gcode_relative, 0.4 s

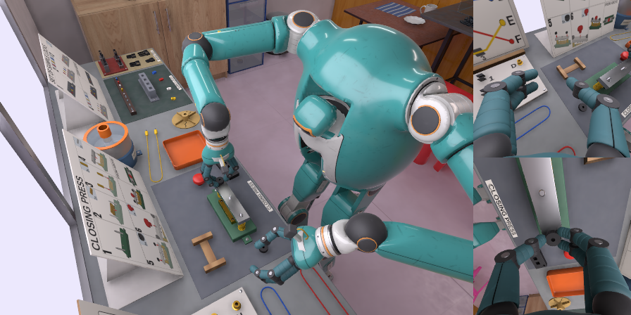R 422 -60 101, 0 -1 -100, 98 -18 0, 16, tips 0 -17 145, 12 16 146, -12 16 146. L 473 234 161, 66 -47 -58, -58 -81 1, 44, tips 0 31 145, 12 -30 146, -12 -30 147. Base. Camera 672 495 809, -34 -61 -71, -87 49 -1

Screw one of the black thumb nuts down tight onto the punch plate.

T1 G91 G1 X0.8 Y1.1 Z-0.1 A0.0 B0.0 C-44.4 S1.6
T2 G91 G1 X0.0 Y0.0 Z0.0 A0.0 B0.0 C0.0 S44.6
